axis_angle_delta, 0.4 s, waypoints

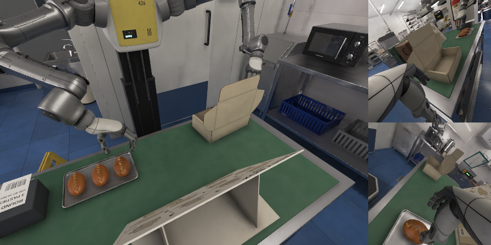R 615 -262 968, 8 -1 -100, 14 99 0, 67, tips 12 9 134, 24 92 135, 6 92 135, -11 93 132. L 502 457 998, -4 -19 -98, -81 58 -8, 89, tips 10 2 135, 22 -107 136, 6 -99 136, -13 -87 132. Base. Camera 1109 -247 1420, -70 36 -62, 47 88 -2

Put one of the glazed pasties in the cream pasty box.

right position: 0.0 0.0 0.0; gripper: 6.7; thumb: 0.0 0.0 0.0; index: 0.0 -0.1 0.0; middle: 0.0 0.0 0.0; ring: 0.0 0.0 0.0
left position: 0.0 0.0 0.0; gripper: 10.2; thumb: -0.1 0.5 -0.2; index: 0.3 -0.3 0.0; middle: 0.0 -0.9 0.0; ring: 0.1 -2.2 -0.1
base: 0.0 0.0 0.0
